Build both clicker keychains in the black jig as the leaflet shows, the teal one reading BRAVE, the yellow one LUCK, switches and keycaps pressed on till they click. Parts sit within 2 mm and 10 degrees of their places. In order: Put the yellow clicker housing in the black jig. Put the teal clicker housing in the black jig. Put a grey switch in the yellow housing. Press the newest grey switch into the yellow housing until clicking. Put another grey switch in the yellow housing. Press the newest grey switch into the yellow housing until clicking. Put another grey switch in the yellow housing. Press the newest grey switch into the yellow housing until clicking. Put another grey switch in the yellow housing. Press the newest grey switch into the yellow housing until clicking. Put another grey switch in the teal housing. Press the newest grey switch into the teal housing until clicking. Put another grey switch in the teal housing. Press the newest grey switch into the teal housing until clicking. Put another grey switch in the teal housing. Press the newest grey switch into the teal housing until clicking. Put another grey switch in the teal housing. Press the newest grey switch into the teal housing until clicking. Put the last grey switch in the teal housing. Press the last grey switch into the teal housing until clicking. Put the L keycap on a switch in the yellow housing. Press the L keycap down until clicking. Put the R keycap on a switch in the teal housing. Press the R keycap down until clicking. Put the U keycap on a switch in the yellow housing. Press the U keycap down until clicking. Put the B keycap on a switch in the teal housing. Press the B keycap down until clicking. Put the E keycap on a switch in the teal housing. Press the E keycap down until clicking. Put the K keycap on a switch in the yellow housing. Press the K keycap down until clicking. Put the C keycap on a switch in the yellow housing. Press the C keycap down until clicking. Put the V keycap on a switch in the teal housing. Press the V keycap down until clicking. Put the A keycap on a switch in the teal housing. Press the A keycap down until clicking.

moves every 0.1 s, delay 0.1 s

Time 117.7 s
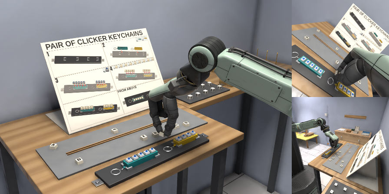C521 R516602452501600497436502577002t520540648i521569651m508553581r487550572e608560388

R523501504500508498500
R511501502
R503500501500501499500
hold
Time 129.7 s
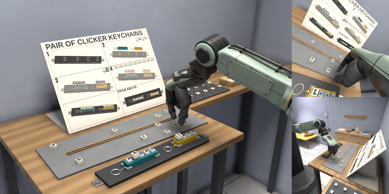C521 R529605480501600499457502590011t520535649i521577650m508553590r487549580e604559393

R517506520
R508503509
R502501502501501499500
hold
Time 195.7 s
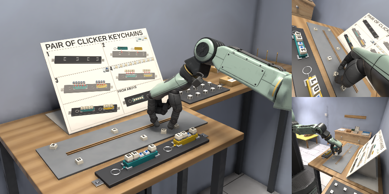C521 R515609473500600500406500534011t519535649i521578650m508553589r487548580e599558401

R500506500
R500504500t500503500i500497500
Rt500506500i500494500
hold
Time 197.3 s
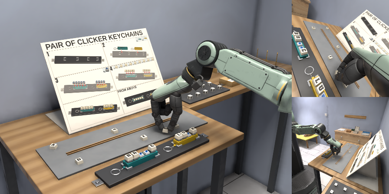C521 R517609471501600500410501543001t519542649i522570651m508553582r487549573e602559397

R526482479499528499500t501508498m500500498r500501498
R525488479499527498500
R520497484499522498500
R514503490499515499500
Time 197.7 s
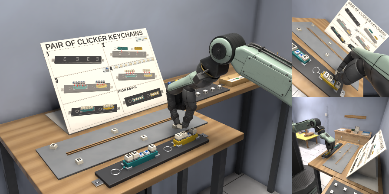C521 R528601462501600498433502574001t519541649i522570651m508553580r486550571e612560385

R507504495500507499500
R502502498500502499500
hold
hold
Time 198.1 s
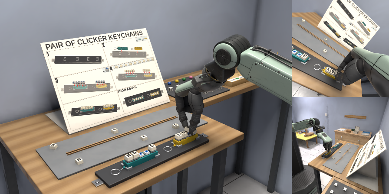C521 R532602459502600497445503583001t519541649i522570651m508553580r486550571e615560382

R500501500500502499500
R500502500501505499500
R500503500501505500500
R501504499501504500500
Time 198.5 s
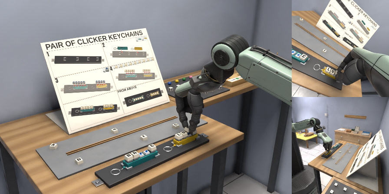C521 R532602460503600498448503585001t519541649i522570651m508553580r486550571e615560382

R501505500
R500505500
R500503500
R500502500t501506499i500494499
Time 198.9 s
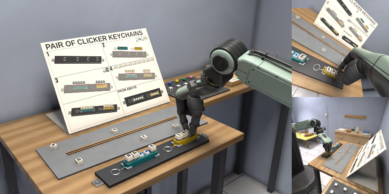C521 R533605459503600499451502587001t519541649i522570651m508553580r486550571e615560382

Rt500502500i500498500
Rt500499500i500500499
hold
Rt500499500i500501500
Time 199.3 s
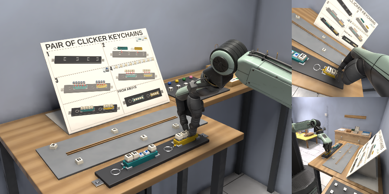C521 R533605459502600499451502587002t519541650i521571652m508553580r486550571e616560382

Ri500501500
Rt500497500i500503500
Rt500494499i499507499m500500503r500499503
Rt500493499i499508499m500499506r500499505
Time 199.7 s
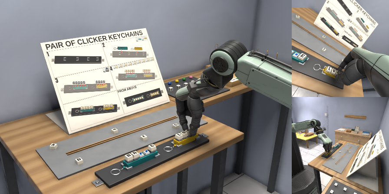C521 R533605459503600499451502587006t519538649i521573651m508553580r486550571e616560382

Rt500497499i499504499m500499506r500499506
Rt501500500m500500506r500499505
Ri500499500m500500503
R500499500m500500503r500500502
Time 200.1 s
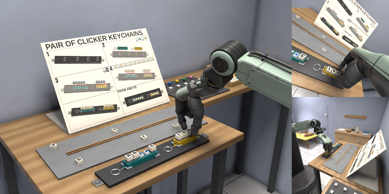C521 R533605459503600499451502587013t519534648i520579650m508552587r487549577e616560382

R500496501t500501500i500499500
R499492502r500500501
R496492507
R495494511
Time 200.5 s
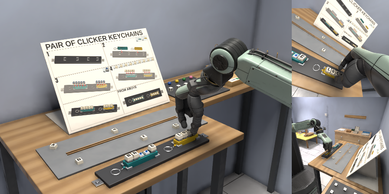C521 R532603460502600499451502587011t520535649i521578650m508552589r487548579e615560382

R495497511
R495500509
R498503505
R500506501
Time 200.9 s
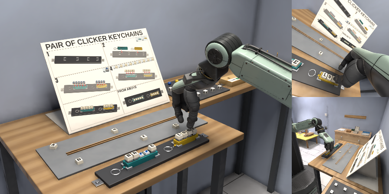C521 R530602465503600499451503587011t520535649i521578650m508552589r487548579e611560386

R500509500
R500512500
R501512500
hold
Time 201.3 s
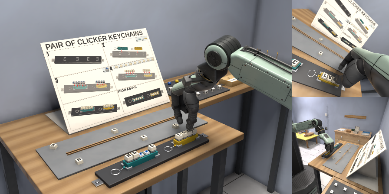C521 R530603465502600499451502587011t519535648i521578650m508552589r487548579e611560386

hold
hold
R501503499
R499496500t501500501
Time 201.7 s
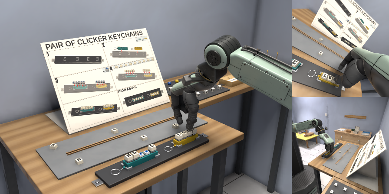C521 R530603465502600498451503587011t519535648i521578650m508552589r487548579e611560386

R489495502501499500500t501499501
R477496504501497501500
R461499506501495501500
R446500509501494501500t500502499i500499500
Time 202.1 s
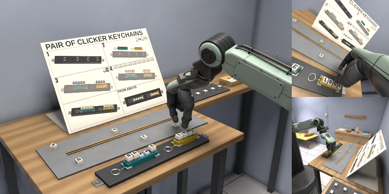C521 R523602466502600499448502586011t520535649i521578650m508552589r487548579e604559391

R436502511500493501500t500504499
R431504512500493501500t500507498i501495499m500501497r500500498
R434507511501493502500t499500500i500498500m500501500r500500501
R441509509501493502500t500501500i500498500r500501500
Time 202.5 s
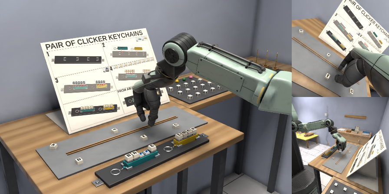C521 R498603470502600499441502581007t520538648i521577650m508552589r487548579e589556401

R456508507500495502500t500502500i500497500m500500498r500501497
R470505505500497502500t500499500i499500500m500500501r500500501
R486503502501498502500i500501500r500499501
R496500501t500497501
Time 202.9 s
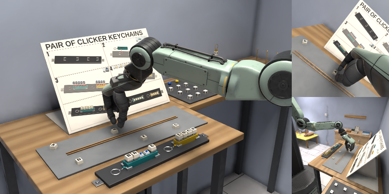C521 R477607473501600499434501575005t520539648i521574650m508553588r487549579e573549409

hold
hold
R501506500
R500511500
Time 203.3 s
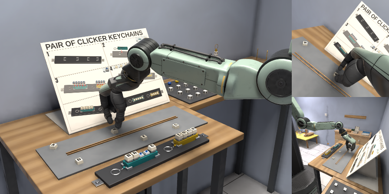C521 R477607473500600500434500575008t520537649i521575650m508553590r487548579e573549409

R501512500
R500509500
R500507500
R500504500t500503500
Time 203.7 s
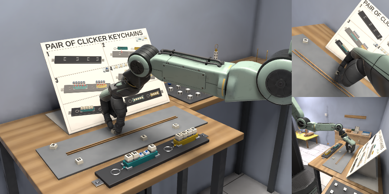C521 R477612473500600500434500575008t520537649i521575650m508553590r487548579e574549409

Rt500506500i500496501
Rt500507500
Rt500507499i500495500
Rt500501499i501495499
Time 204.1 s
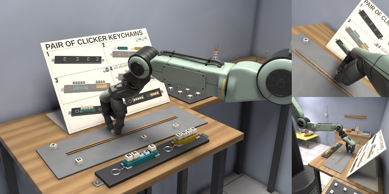C521 R477612473500600500434500575003t520541649i521573651m508553590r487548579e573549409

Rt500505498i501494498m500500499
Rt501506498i501492498m500499496r500500497
R501500499i501493498r500500496
R501498499m500500496
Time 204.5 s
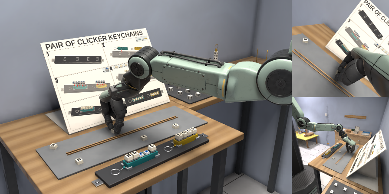C521 R477612473499600500434499575001t519542648i521572651m508553588r487548579e573549409

R500496500m500500496r500500497
R500493499500498500500m500500496r500500497
R504491492499491500500
R509491484499482499500m500501497r500501498
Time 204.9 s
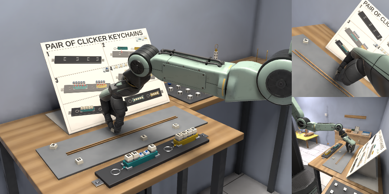C521 R477610473500600500433500574001t519542649i521571651m508552583r487548574e574549408

R512494479499475499500
R514498476499471499500
R514502476499471498500r500501499
R511504479499474498500
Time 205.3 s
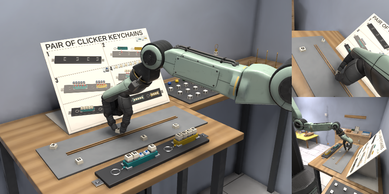C521 R482608463502600500409502542001t519542649i521571651m508553580r487549572e582553406

R508504484498480499500
R504502491498490500500
hold
hold
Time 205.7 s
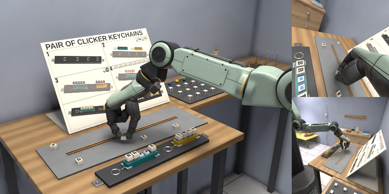C521 R485609457503600499402503519001t519542649i521571651m508553580r487550571e584554406

hold
R501503500500498501500
R502506500500496501500
R502507499500497501500
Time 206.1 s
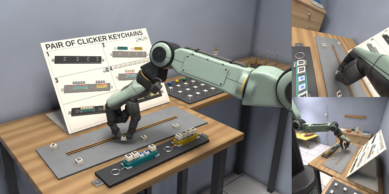C521 R486610457502600499402502517001t519542649i521571651m508553580r487550571e584554406

R500505499
R500504499
R500502500
R500501500
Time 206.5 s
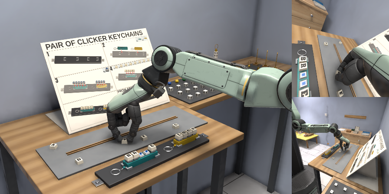C521 R486612457502600499401502516001t519542649i521571651m508553580r487550571e584554406

hold
hold
Rt501503499i501497499
Rt500501500i500500501
Rt500499500i500501500
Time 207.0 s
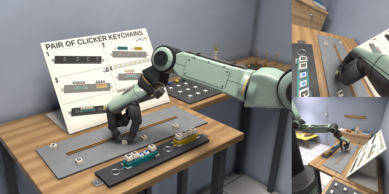C521 R486612457501600499401502516002t519541649i522571650m508553580r487550571e584554406

R500501500
Rt500499500i499502500
Ri499502500
Rt500496500i499507500m500500501
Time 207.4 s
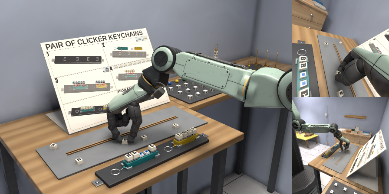C521 R486612457501600499401502516004t519539649i521571650m508553580r487550571e584554406

Rt500494499i499509499m500499504r500499504
Rt501496500i499509500m500499506r500499506
Ri499507500m500500506r500499506
R500499500500503500500m500499504r500499504
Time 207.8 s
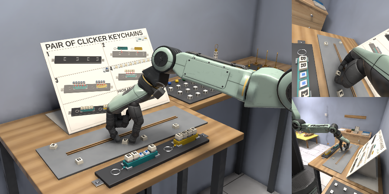C521 R486612457502600499401502516012t520534649i521579650m508552586r487549577e584554406

R500496500500509500500t500501500m500500503
R500494500500516500500i500498501m499500502r500500502
R500492500500523500500i500496501
R500491500501527500500
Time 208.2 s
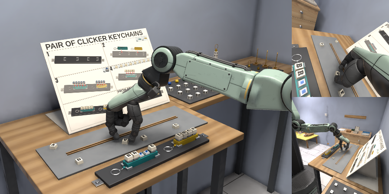C521 R486610457501600498408502538012t520535649i520580651m508552589r487548580e586555403

R500493500501528500500
R500495499501528500500i500498499m500500501
R500496500501528500500i500499499
R500498500501528500500
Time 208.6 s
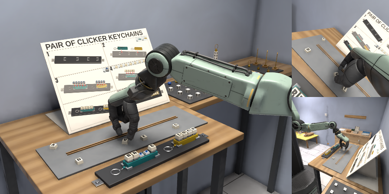C521 R486607457500600499428501570011t520535649i521577650m508552589r487549580e586555399

R500499500501529500500
R500500500501530499500
R500500499500531499500
R500500499500533499500
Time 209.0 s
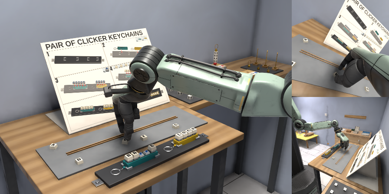C521 R486607457500600499466500594011t520535649i521577650m508552590r487549580e582554398

R500500500501530499500
R500499500501521499500
R500499500500512499500
R500500500
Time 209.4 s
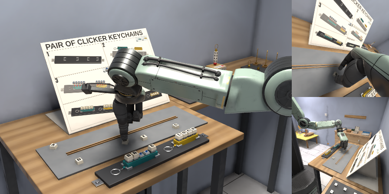C521 R486607457499600500505500600011t520535649i521577650m508552590r487549580e571550399

hold
hold
R500501500
R500505500500502500500
R501510500500504500500
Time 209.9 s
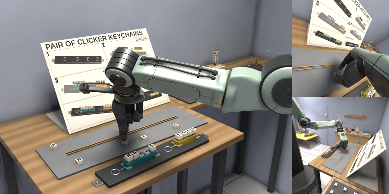C521 R486607457500600500506500600011t520535649i521577650m508552590r487549580e570550399

R500511500
R500510500
R500506500
R500503500t500502500i500499500
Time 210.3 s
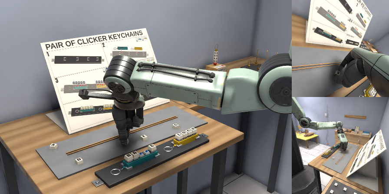C521 R486612457500600500510500600011t520535649i521577650m508552590r487549580e569549399

R500502500t500505500i501496500
hold
Rt500506499i500495500
Rt500507499i500496500
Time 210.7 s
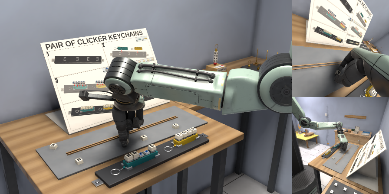C521 R486612457500600500510500600008t519536649i521575650m508552590r487549580e569549399

Ri500496500
Rt500505500i500495500
Rt500502499i500498499r500500499
Rt501505498i501496498m500500497r500500497
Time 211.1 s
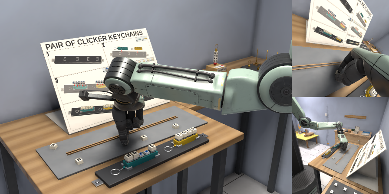C521 R486612457500600500510500600002t519541649i521571651m508552590r487549580e569549399

R501501500m500500496r500500496
R501498499499499500500t501506499i501494499
R505493493499494500500m500500496r500500497
R510489486500488500500m500500496r500500497
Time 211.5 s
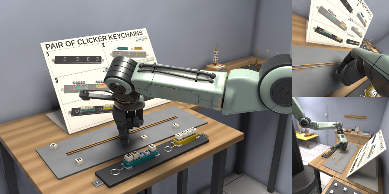C521 R487611456500600499506501600001t519541649i522571650m508552585r487549576e571551398

R515486479499482500500
R518484475499477500500m500500497r500501497
R521485472499474500500
R523487468498472499500
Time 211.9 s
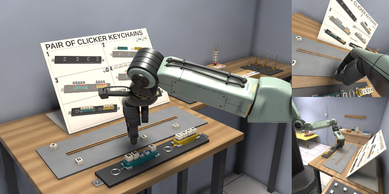C521 R494605447500600499478501598001t519541649i522570650m508553582r487549572e583555394

R520491470498474499500
R515497477499480500500
R509501486499487500500
R504502495
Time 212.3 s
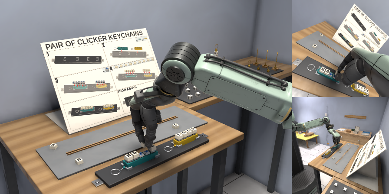C521 R502602436501600498446502584001t519541649i522570650m508552581r487550571e600559389

hold
hold
hold
R500503499501499499500
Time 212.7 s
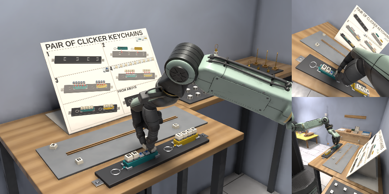C521 R502602435502600497444503583001t519541649i522570650m508552581r487550571e602559388

R499506499502498498500
R499506499502498498500
R499505500
R500504501
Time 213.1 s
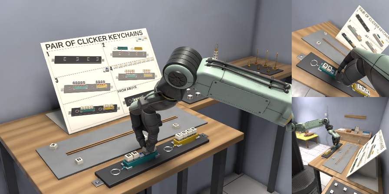C521 R502604435504600500443503582001t519541649i522570650m508552581r487550571e602559388

Rt501504499i501496499
R501501500t500502500i500499500
Rt500499500i500501500
hold
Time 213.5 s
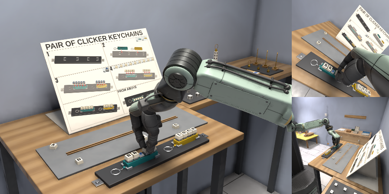C521 R502605435504600500442502582003t519540649i522572650m508552581r487550571e602559388

Rt500499500i500501500
Rt500499500i500501500
Rt500497500i499503500
Rt500494500i499507500m500500502r500499502
Rt500496500i499506500m500500505r500499505
Ri499503500m500500506r500499506
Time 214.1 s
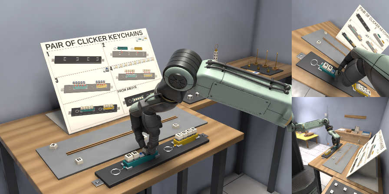C521 R502605435504600500443502582011t519535649i521577650m508552583r487549574e602559388

Rm500500506r500500505
Rm500500503r500500503
R500499500m500500502r500500502
R499495500
